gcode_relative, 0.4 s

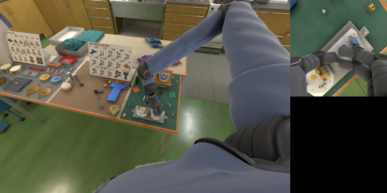R 523 -250 49, -7 -16 -99, -98 -15 9, 1, tips 0 -14 159, 15 8 159, -15 11 160. Base. Head -20 52. Camera 128 -32 788, 58 -21 -79, -34 -94 0

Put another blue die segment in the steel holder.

G91 G1 X0.4 Y-0.1 Z-4.2 A0.2 B-0.8 C-0.7 S0.0
